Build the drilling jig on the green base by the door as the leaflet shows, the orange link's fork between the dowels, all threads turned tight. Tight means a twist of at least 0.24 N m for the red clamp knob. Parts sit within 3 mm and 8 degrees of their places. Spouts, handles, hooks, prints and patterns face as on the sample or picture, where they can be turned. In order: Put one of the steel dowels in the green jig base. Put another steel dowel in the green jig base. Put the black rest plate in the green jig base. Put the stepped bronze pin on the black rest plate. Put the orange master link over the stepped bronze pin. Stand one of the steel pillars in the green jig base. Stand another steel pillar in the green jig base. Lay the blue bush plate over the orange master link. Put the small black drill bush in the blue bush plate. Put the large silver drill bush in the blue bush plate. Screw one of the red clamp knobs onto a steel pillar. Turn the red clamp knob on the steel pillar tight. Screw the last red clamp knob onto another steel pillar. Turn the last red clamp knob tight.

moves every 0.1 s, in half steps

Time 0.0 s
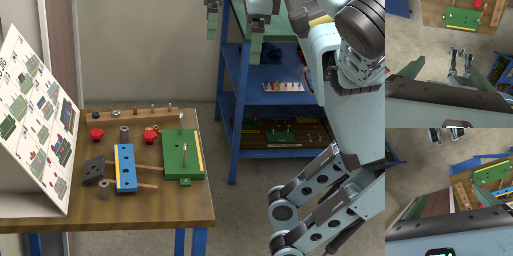C534 R525659599500600500498500400110e525618674 L543639530500600500501500600110e580591463

hold
B500501500
B501504501
B501507501
B501511502
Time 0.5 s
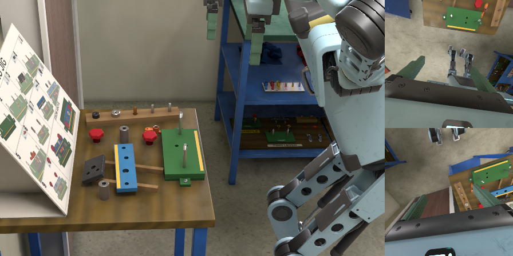C534 R524659598500600500499500400110e525618673 L543639528500600500501500600110e580591461

B502515502
B503518503
B503521503
B503525504
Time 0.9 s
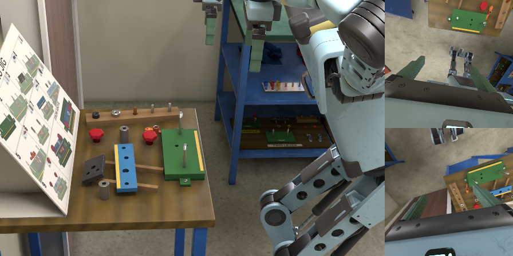C534 R523659589500600500499500400110e523618665 L542639520500600500500500600110e580591453

B504528504
B504530505
B504532505
B505534505
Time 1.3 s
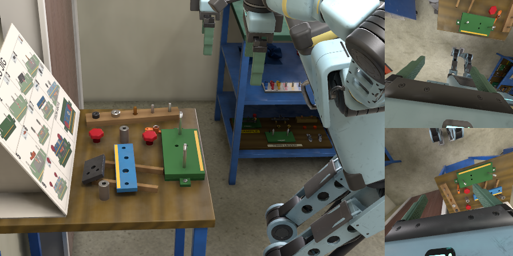C534 R521659577500600500501500400110e520618651 L542639508500600500499500600110e580591440

B505536505
B505537506
B505538506
B506539506
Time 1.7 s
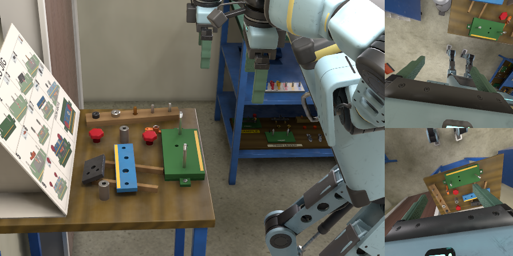C534 R519659558500600500502500400110e516618633 L541639489500600500497500600110e580591424

B506539506
B505540506
B505539506
B505539506
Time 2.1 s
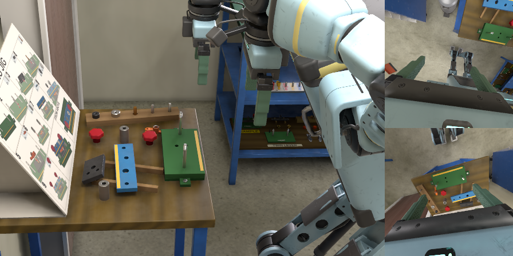C534 R517659539500600500504500400110e513618615 L540639471500600500495500600110e580591406

B505537506
B505536506
B505534505
B504532505
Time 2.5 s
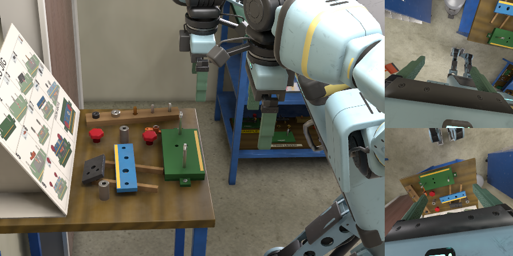C534 R515659522500600500506500400110e510618597 L539639454500600500494500600110e581591390

B504530504
B504527504
B504524504
B503521504
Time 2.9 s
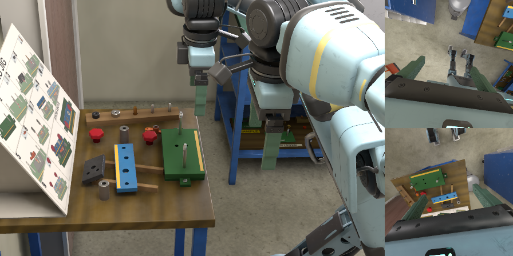C534 R514659509500600500507500400110e508618584 L539639441500600500492500600110e581591378

B502518503
B502515502
B502512501
B501508501
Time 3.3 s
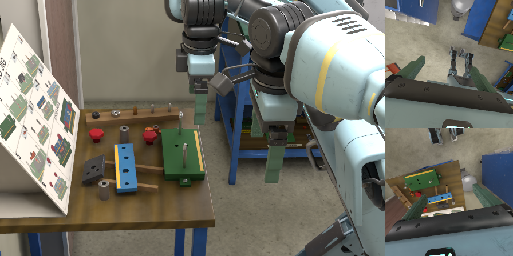C534 R514659502500600500508500400110e507618577 L539639435500600500492500600110e582591371

hold
hold
hold
hold
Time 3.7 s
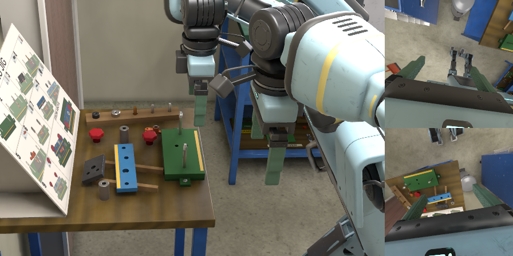C534 R514659501500600500508500400110e507618576 L539639434500600500492500600110e582591370

hold
hold
hold
R498502504500502500460
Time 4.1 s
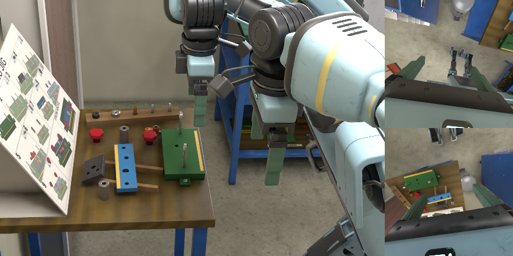C534 R514659501500600500508500400110e507618576 L539639434500600500492500600110e582591370

R494510519500508500460
R489520541500516500460
R482530566500526500460
R476540585500534500460
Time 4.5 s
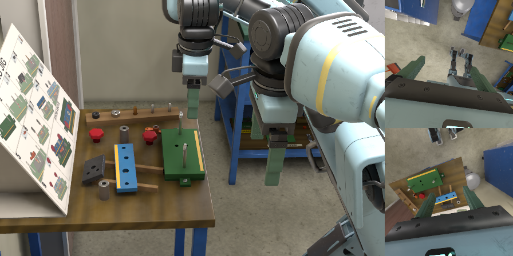C534 R512663509500600500496500400059e509621584 L539639433500600500492500600110e582591370

R472544593500538500465e530530590
R473544591500538500500e538528589
R473544591500538500500e543528582
R473544591500538500500
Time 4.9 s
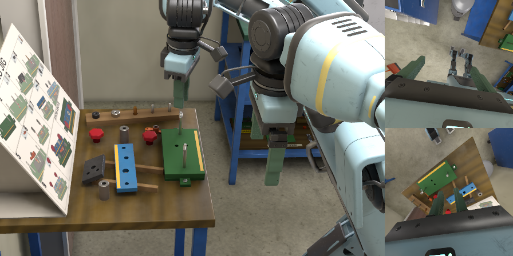C534 R507671526500600500472500404024e516628604 L539639434500600500492500600110e582592370

R472542593500536500500
R472544593503536499500
R472544593503538499500
R473544591502538501500
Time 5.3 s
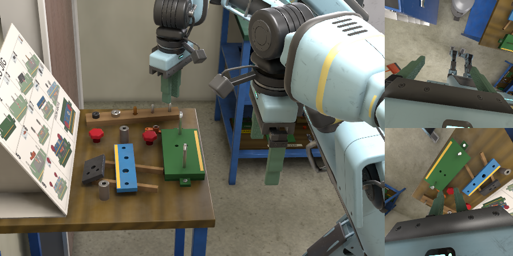C534 R500681548501600500444501417024e527635619 L539639434500600500492500600110e582591370

R473544591500536500500
R473544591500536500500e557520545
R473544591502538501500
R473542591502538501500
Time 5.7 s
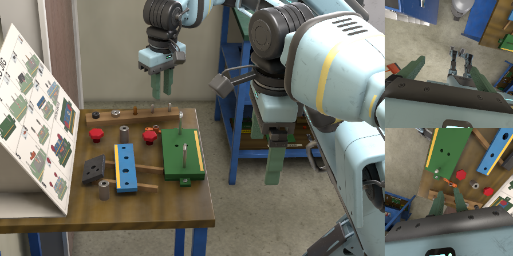C534 R494691567501600500423501436024e540641629 L539639434500600500492500600110e582591370

R475544592502536501500
R476544585502534501500
R483544563500526500500
R490538533499514502500
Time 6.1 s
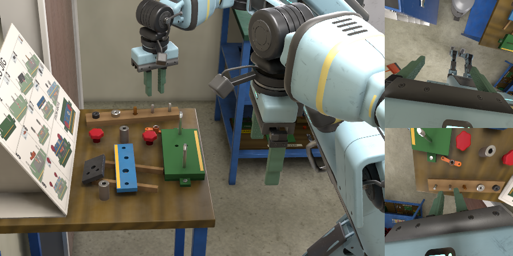C534 R489700584501600500410501456024e548645633 L539639434500600500492500600110e582591370

R494526513
R498512504
hold
hold
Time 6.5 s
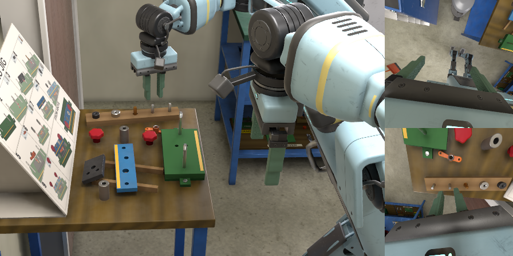C534 R489704586500600500409500458024e549646634 L539639434500600500492500600110e582591370

E498500
E482500
E454499
E419498
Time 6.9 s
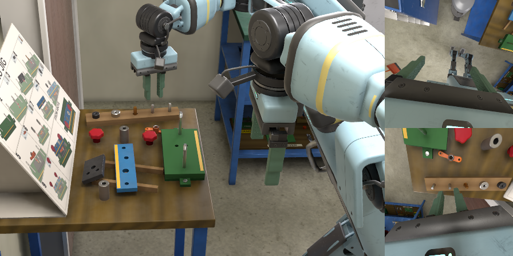C534 R489704586500600500409500458024e549646634 L539639434500600500492500600110e582591370

E389497
E371496
E369496
E383496
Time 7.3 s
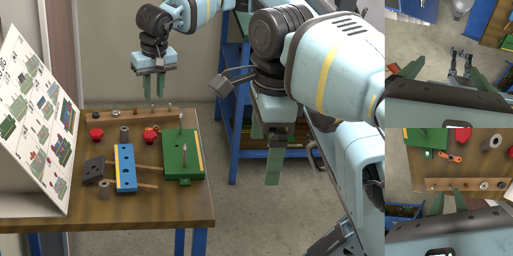C534 R489704586500600500409500458024e549646634 L539639434500600500492500600110e582591370

E412497
hold
hold
hold
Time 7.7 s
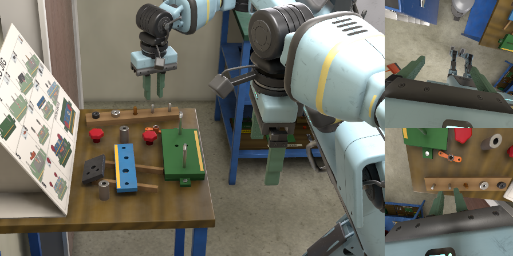C534 R489704586500600500409500458024e549646634 L539639434500600500492500600110e582591370

hold
hold
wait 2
R498518496500502500500
R496536495
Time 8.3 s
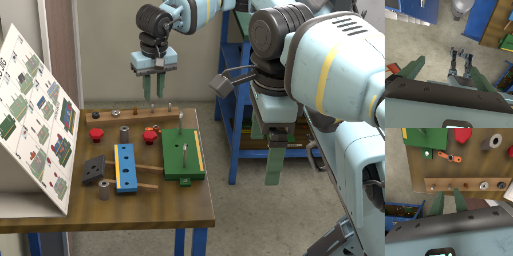C534 R489705585500600500409500459024e548646634 L539639434500600500492500600110e582591370

R496542497
R499536498
R502524499
R500514500
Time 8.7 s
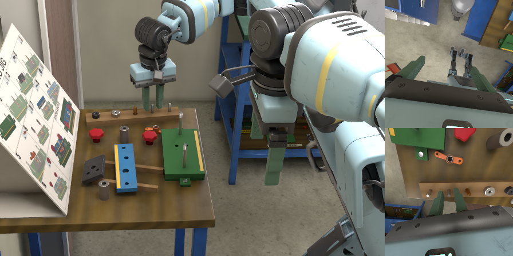C534 R488712585500600500409500459024e547648633 L539639434500600500492500600110e582591370

hold
hold
R500500500502500499475
hold
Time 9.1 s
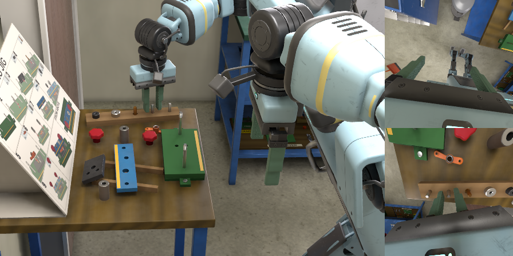C534 R488713585501600500409501459020e547648633 L539639434500600500492500600110e582591370

R500500500500500500500
hold
hold
hold
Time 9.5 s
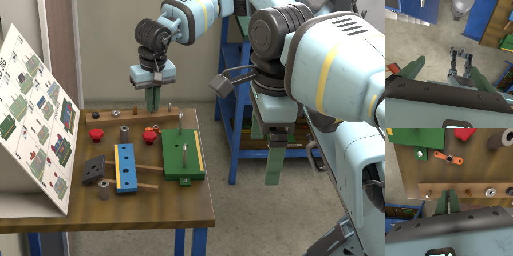C534 R488713585501600500409501459007e547648633 L539639434500600500492500600110e582591370

R500480500
R502458499e500482500
R505436488500504500500
R514424475500510500500
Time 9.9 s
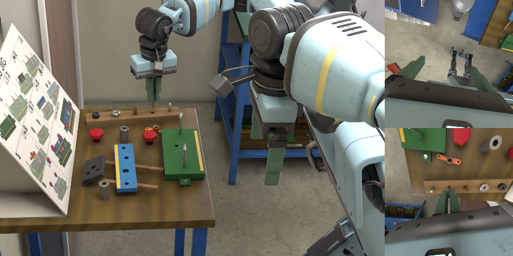C534 R489703584500600500408500461007e547645633 L539639434500600500492500600110e582592370

R528430453500518500500
R538446432500526500500
R545460420500532500500
R550470415499532498500
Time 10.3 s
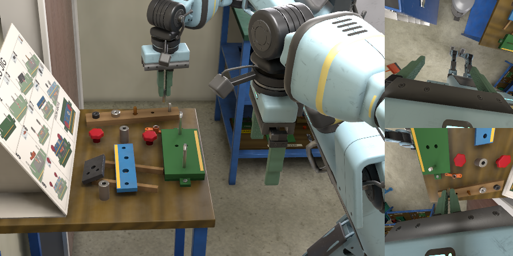C534 R498692569500600501402500480007e544642631 L539639434500600500492500600110e582592370

R552474414499532498500e458480474
R550478415500534500500e453478467
R549498418500534500500e451482464
R545522424499530498500
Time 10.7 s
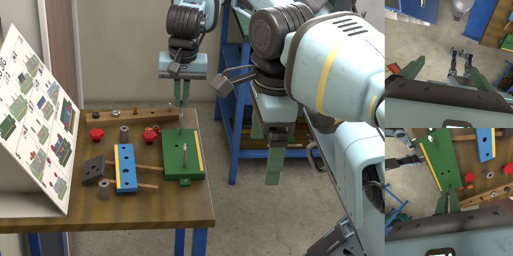C534 R508690552500600501400500503007e534638625 L539639433500600500492500600110e582592370

R529558450499520498500
R514582478
R505576496498502501500
R502554499
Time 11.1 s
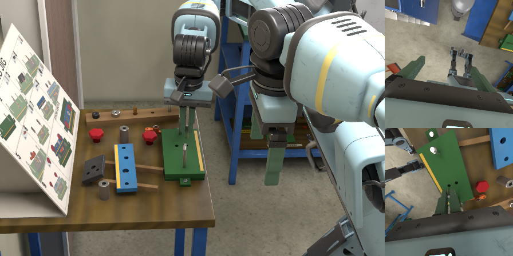C534 R511705547501600501400501510007e529644621 L539639434500600500492500600110e582591370

R500528500
R500512500
hold
hold
hold
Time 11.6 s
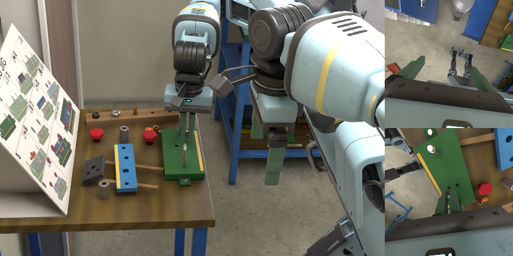C534 R511707547501600501400501510007e529646621 L539639434500600500492500600110e582591370

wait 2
R497504499
R497508499
R499512503
R502512504
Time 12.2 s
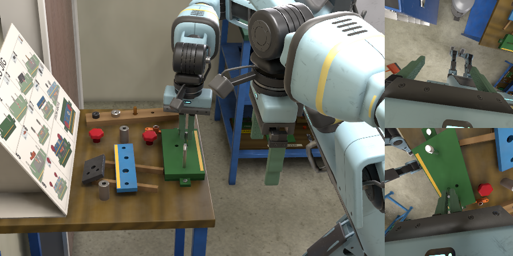C534 R511709547501600501400501510007e529646621 L539639434500600500492500600110e582591370

R501512502
R501512502
R498520501
R498526501
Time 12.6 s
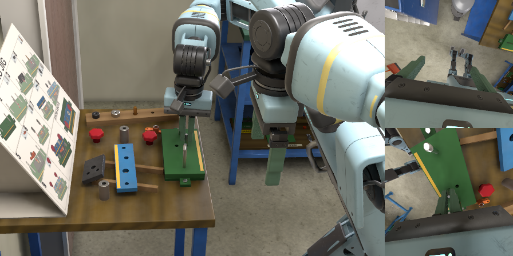C534 R511710547500600501400500510007e529647621 L539639433500600500492500600110e582591370

R496530502
R497536504
R497540504
R497544504e498514496
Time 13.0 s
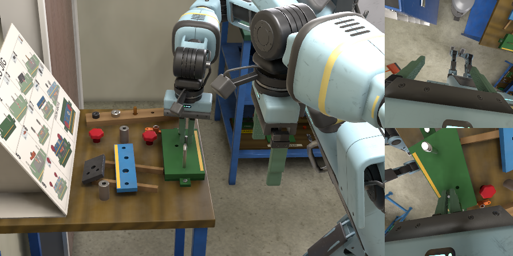C534 R511712547500600501400500509007e529648621 L540639433500600500492500600110e582591370

R497540504e498512496
Re498512496
R496502502
hold
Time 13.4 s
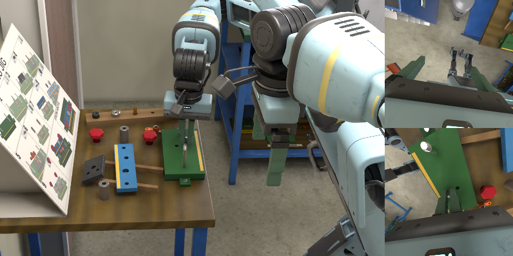C534 R511712547501600501400501509007e529648621 L540640433500600500492500600110e582591370

hold
hold
hold
R496502500501500502510
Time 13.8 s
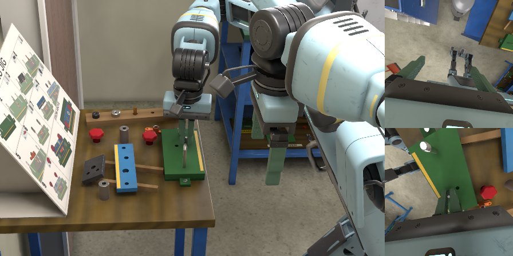C534 R511712547501600501400501509007e529648621 L539639433500600500492500600110e582591370

hold
hold
hold
hold
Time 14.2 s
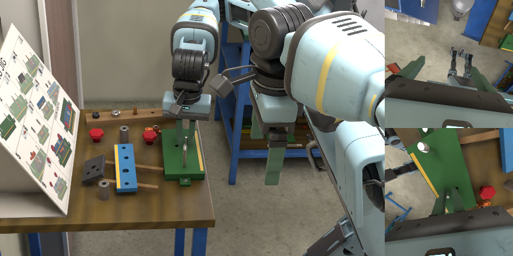C534 R510713547500600501400500509017e528648620 L539639434500600500492500600110e582591370

R501488502
R500466500
R499440503500502500500
R498418505500504500508
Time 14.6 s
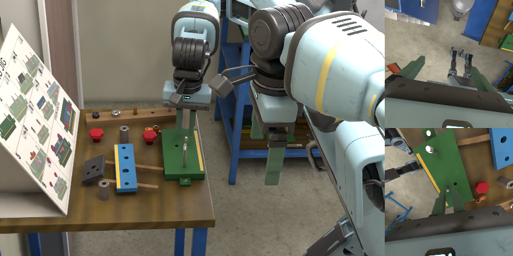C534 R510706547500600501400500510017e529645621 L539639434500600500492500600110e582591370

R496422520500514500500
R490442538500528500500
R486470554499538498500
R484492559499544498500e547496533
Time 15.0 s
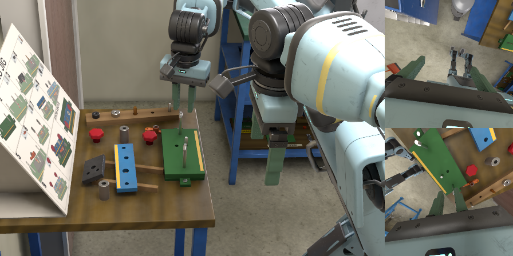C534 R508693556501600500405501531025e536641626 L539639434500600500492500600110e582591370

R483508562500546500500
R482514562501544502500
R483516562501544502500
R483514562500544500500
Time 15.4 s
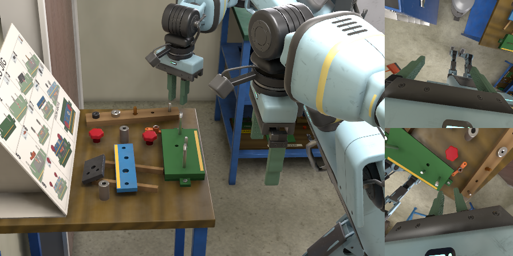C534 R505695569500600500421500561025e546642632 L539639434500600500492500600110e582591370

R483516562500544500500
R483516560501544502500
R483516560501546502500
R483516560500544500500
